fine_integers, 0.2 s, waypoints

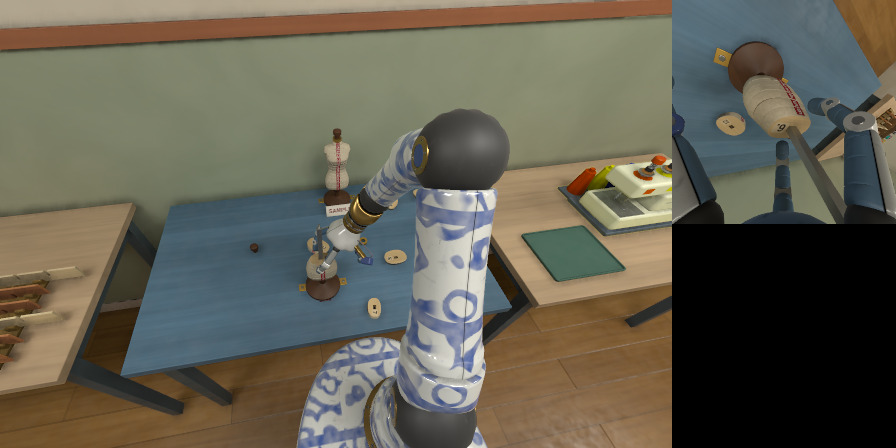R 459 102 147, 1 49 -87, -4 87 49, 111, tips 0 -111 127, 36 18 148, -35 18 148. Base. Camera 17 139 802, 65 -10 -76, -15 -99 0
45920,10241,14659,-653,30219,7900,11108,0,-11135,12659,3558,1841,14818,-3505,1759,14797,0,0,0

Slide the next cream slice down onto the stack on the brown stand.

45930,10245,14697,-654,30217,7894,10812,0,-11120,12672,3269,1875,14694,-3256,1807,14726,20,10,-2
